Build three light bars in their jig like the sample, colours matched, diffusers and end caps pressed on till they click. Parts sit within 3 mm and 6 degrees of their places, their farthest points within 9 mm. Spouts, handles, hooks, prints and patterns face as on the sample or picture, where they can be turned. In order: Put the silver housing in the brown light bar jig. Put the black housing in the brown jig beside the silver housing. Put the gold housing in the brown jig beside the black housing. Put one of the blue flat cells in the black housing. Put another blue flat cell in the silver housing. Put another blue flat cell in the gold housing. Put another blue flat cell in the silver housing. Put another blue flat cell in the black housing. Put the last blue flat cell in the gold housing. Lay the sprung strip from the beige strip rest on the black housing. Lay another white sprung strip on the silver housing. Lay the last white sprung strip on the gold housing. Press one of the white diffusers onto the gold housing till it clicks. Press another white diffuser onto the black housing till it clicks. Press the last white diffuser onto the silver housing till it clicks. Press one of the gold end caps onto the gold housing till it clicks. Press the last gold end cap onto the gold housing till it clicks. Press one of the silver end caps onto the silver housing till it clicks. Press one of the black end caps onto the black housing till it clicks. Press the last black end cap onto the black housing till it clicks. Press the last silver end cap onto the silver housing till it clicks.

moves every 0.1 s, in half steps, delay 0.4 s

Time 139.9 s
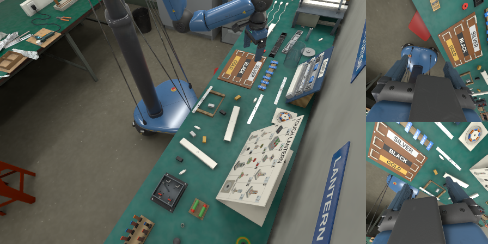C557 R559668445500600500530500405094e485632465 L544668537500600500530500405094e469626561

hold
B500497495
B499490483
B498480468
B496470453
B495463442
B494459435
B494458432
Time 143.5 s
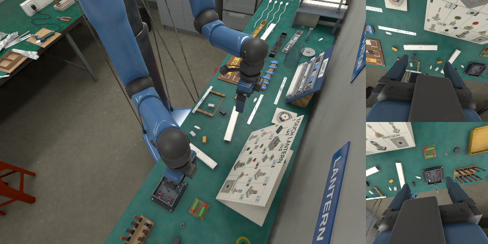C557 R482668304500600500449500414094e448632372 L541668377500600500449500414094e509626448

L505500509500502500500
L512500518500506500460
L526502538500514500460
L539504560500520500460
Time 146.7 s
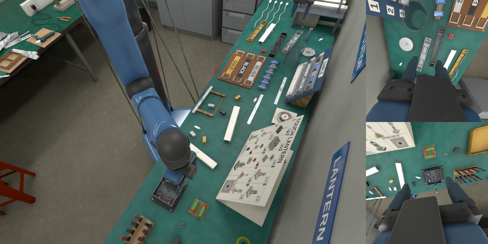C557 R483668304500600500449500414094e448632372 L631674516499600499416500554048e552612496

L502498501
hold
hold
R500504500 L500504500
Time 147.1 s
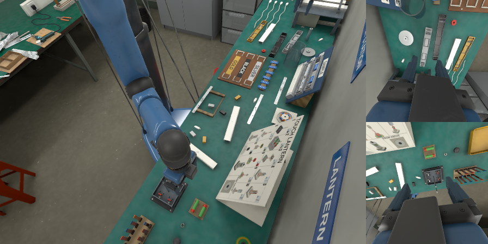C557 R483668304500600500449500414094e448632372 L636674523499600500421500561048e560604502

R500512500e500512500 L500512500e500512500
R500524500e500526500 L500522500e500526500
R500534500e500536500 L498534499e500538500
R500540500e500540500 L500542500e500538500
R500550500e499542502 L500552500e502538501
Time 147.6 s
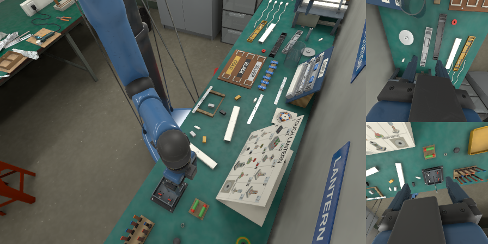C557 R483668304500600500449500414094e448632372 L636674523500600500421500561048e560603502

R500550500e499542502 L500548500e502538501
R499542502e500540500 L500540500e500540500
R500538500e500540500 L500538500e500540500
R500536500e501540498 L500538500e500540500
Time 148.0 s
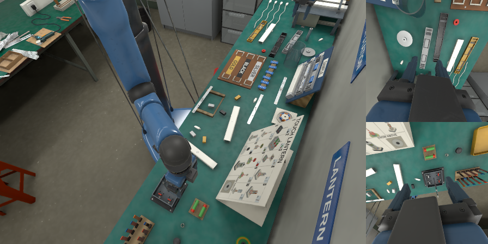C557 R483674304500600500449500414094e448640372 L636681523500600500421500561048e560610502

R500538500e500540500 L500538500e500540500
R500540500e500540500 L500540500e500540500
R498538499e500540500 L500538500e500542500
R498538499e500540500 L500538500e500542500
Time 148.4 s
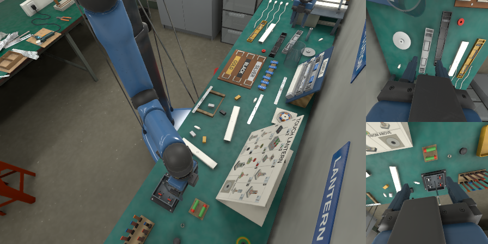C557 R483685304500600500449500414094e448649373 L636691523500600500421500561048e560619502

R500540500e500540500 L500540500e500540500
R500540500e500540500 L500540500e499540502
R500540500e500540500 L500540500e499540502
R500538500e500540500 L500538500e499540502
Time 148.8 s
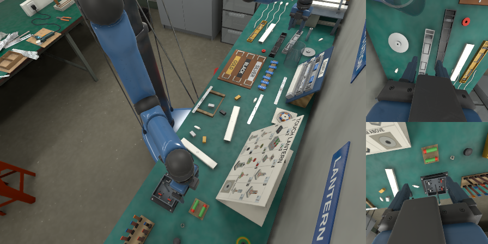C557 R483695304500600500449500414094e448658373 L636701523500600500421500561048e560628502

R500538500e500540500 L500538500e499542502
R500540500e500542500 L499540502e499542502
R500540500e500542500 L497540501e499542502
R499534502e500540500 L500534500e498542499
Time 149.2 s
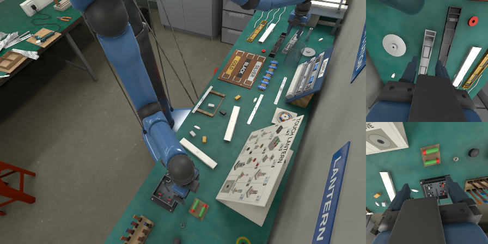C557 R483704304500600500449500414094e448667373 L636710523500600500421500561048e560637502

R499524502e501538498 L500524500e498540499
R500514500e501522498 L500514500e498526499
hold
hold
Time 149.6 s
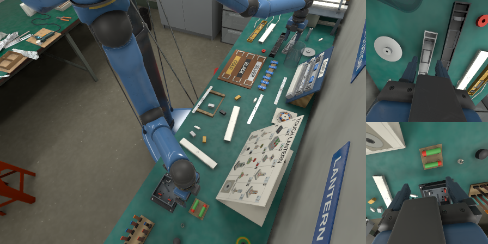C557 R483712304500600500449500414094e448676373 L636718523500600500421500561048e560646502

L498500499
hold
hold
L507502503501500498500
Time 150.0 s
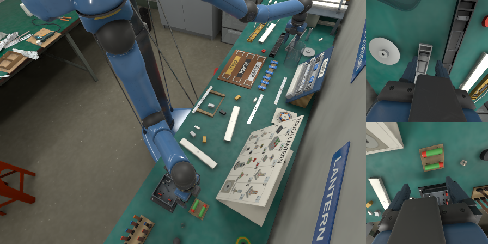C557 R483716304500600500449500414094e448681372 L636722523500600500421500561048e560652502

L517506507504502495500
L520512508507502494500
L520516508507500494500
L513520505
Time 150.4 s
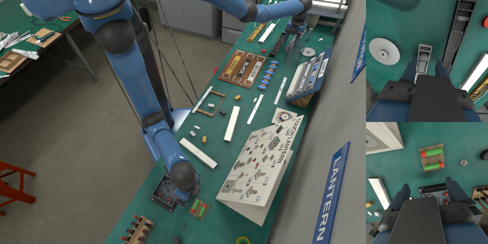C557 R483716304500600500449500414094e448681372 L636722523500600500421500561048e560652501

L504522501503500499476
L500512500
hold
L500500500
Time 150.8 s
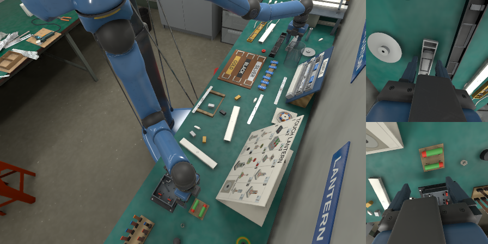C557 R483716304500600500449500414094e448681372 L640725525504600505421500562048e563648502

hold
hold
hold
L497496497
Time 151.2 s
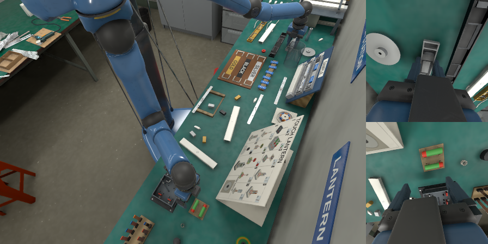C557 R483716304500600500449500414094e448681372 L641728525504600505421500562032e564647502

L494492493
L494488489
L492484486
L493476491
L495468496500498500500
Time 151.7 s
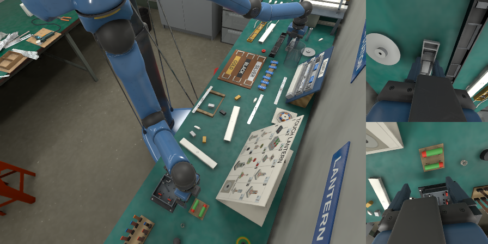C557 R483716304500600500449500414094e448681372 L640728525504600505421500562032e563648502

L488458493500486500500
L474452485500468500500
L454462475500446500500
L438478465500428500500
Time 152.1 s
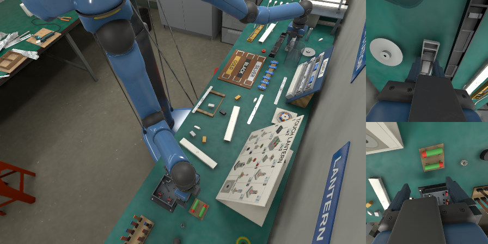C557 R483716304500600500449500414094e448681372 L639725522504600505421500562032e560652500

L435492462500416500500
L437500464499410502500
L441502468499410502500
L446502468500410500500
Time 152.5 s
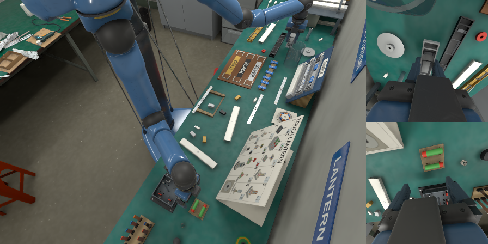C557 R483716304500600500449500414094e448681372 L635716520504600506412500547032e553659497

L448500469500410500500
L450500470499410502500
L451500470499410502500
L453500471500410500500
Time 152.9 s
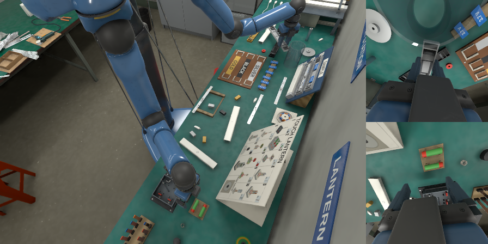C557 R483716304500600500449500414094e448681372 L619714511499600506403500476032e543668492

L456500474499410497500
L458500475498410493500
L459500473498412493500
L459500473498414495500
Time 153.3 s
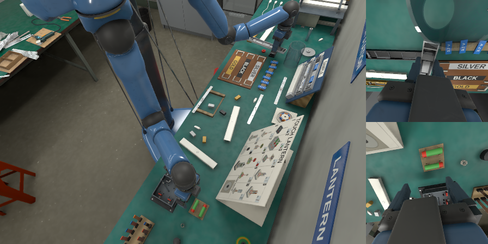C557 R483716304500600500449500414094e448681372 L608714504495600504441500420032e534673490

L462502477495418496500
L464504477494422498500
L465504480496426500500
L467506481495432502500
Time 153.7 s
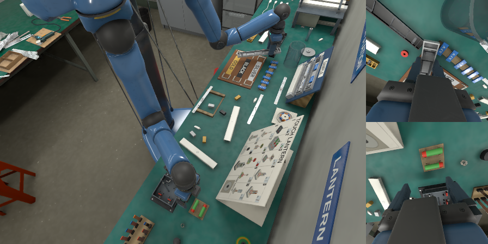C557 R483716304500600500449500414094e448681372 L599714498498600500505500400032e524678487

L471510482496440505500
L476516484497450507500
L482520491497470507500
L491520496497486507500
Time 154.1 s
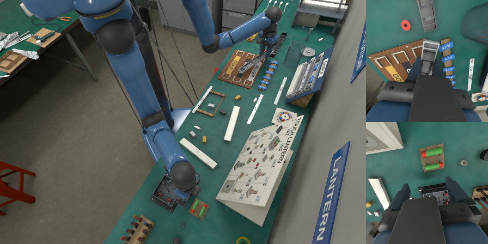C557 R483716304500600500449500414094e448681372 L591715493501600497561497421032e514681486

L496514499
L500504500
L500498500500500500500
hold
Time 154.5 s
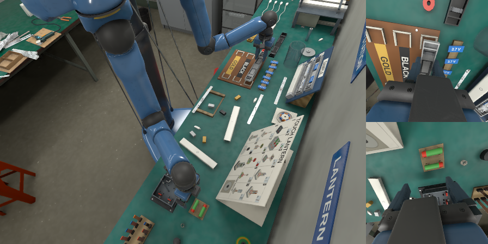C557 R483716304500600500449500414094e448681372 L586718490499600495585498447032e510682485

L500500500
L500510500
L502518501
L499520502
L499516502
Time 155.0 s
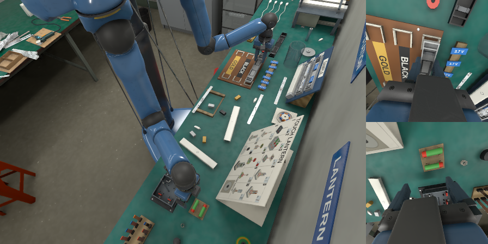C557 R483716304500600500449500414094e448681372 L585720490497600494587500450032e510682485

L500512500
L500510500
L500506500500500500500
hold
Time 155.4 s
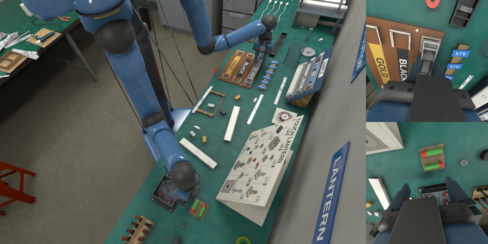C557 R483716304500600500449500414094e448681372 L585724490497600494587500450032e509682485

hold
L500500500500500500516
hold
hold
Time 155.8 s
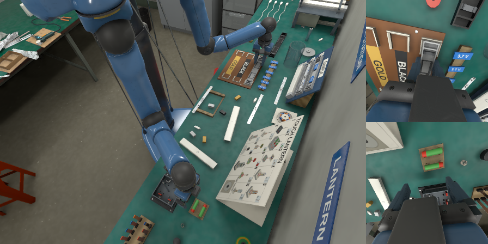C557 R483716304500600500449500414094e448681372 L585726490497600494587500450032e509682485

hold
hold
hold
L498492499
L498480499
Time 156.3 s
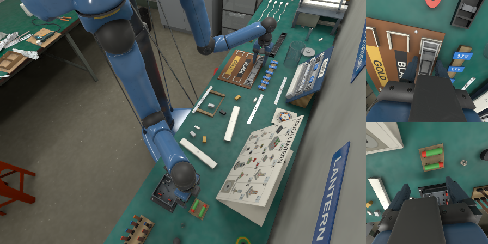C557 R483716304500600500449500414094e448681372 L585726490497600494587500450048e509682485

L508466507501500498500
L523454524502500494500
L544456547503502497500
L566470569
L579486584504502501500
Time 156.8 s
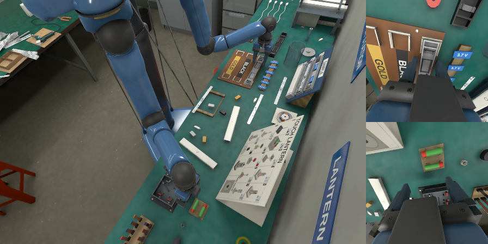C557 R483716304500600500449500414094e448681372 L585724490497600494587500450048e509682485

L585496591504502500500
L585500591
L581502590503502497500
L572512580505502498500
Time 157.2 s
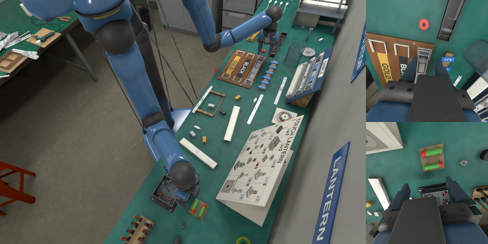C557 R482716304500600500449500414094e448681372 L592716497499600496586499449048e520679488

L559526564505502498500
L540532541
L521534519
L505524504
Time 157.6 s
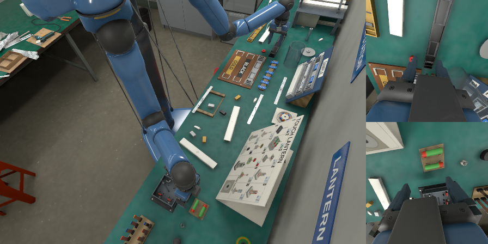C557 R483716304500600500449500414094e448681372 L612716520499600498585500448048e538670497

L500510500
L498502499501500498500
hold
hold
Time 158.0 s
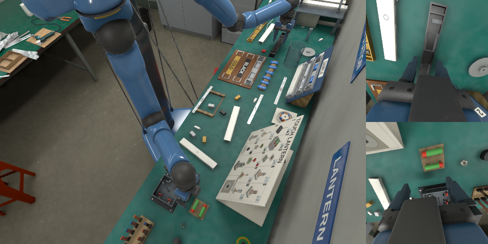C557 R483716304500600500449500414094e448681372 L622722530499600500585501447048e547663502

L501508498
L501518498
L500520500
L500518500500500500476
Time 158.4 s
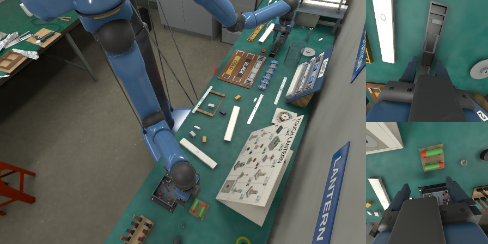C557 R483716304500600500449500414094e448681372 L621723529500600500585500447048e546664502

L500512500
hold
hold
hold
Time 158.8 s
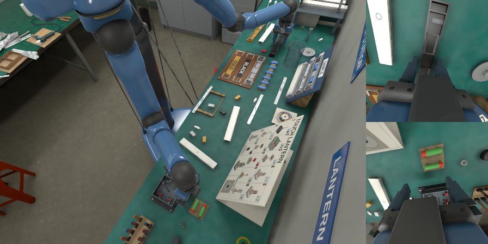C557 R483716304500600500449500414094e448681372 L622726529500600500585500447048e547664502

hold
L500498500
L500486500
L498472499
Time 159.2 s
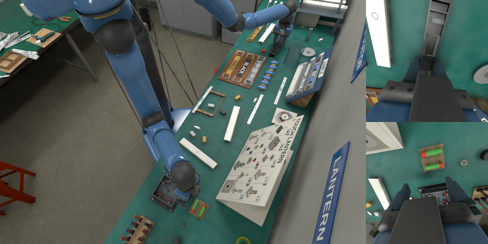C557 R483716304500600500449500414094e448681372 L622728529500600500585500447040e547664502

L493454495
L483444489
L459450469
L432466448500498500500
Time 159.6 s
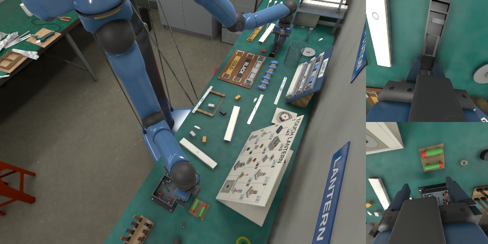C557 R483716304500600500449500414094e448681372 L622727529500600500585500447032e547664502

L414482434
L404494428
L403500425500498500500
L403500425
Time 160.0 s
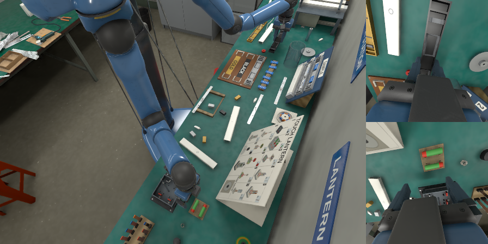C557 R483716304500600500449500414094e448681372 L619718527500600500585500447032e542667500

L403502425499498497500
L404502426500498494500
L406504429500498496500
L410508433
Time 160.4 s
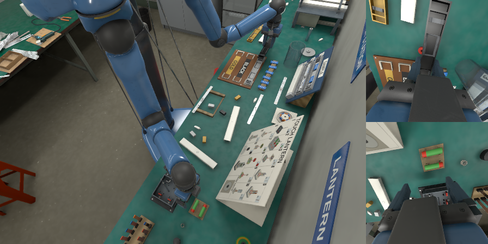C557 R483716304500600500449500414094e448681372 L597714511501600501586499448032e522678490

L426518443498498506500
L441528458498498510500
L466532476
L488530491
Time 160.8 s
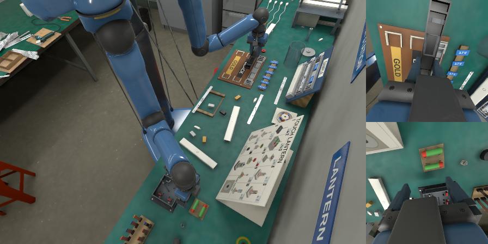C557 R483716304500600500449500414094e448681372 L579714496505600502586497449032e499683484

L497516497
L498504499
hold
hold
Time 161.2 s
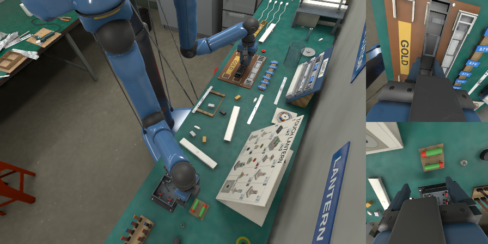C557 R483716304500600500449500414094e448681372 L563720485500600501587500450032e486683483

L500506500
L500512500
L500514500
L500512500
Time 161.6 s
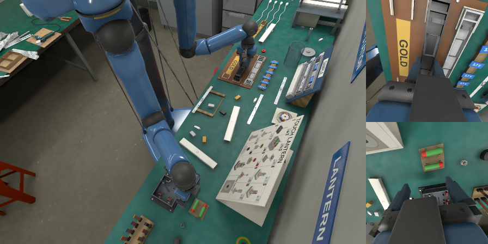C557 R483716304500600500449500414094e448681372 L563722485500600500587500450032e485683483

L500512500
L500510500
hold
hold
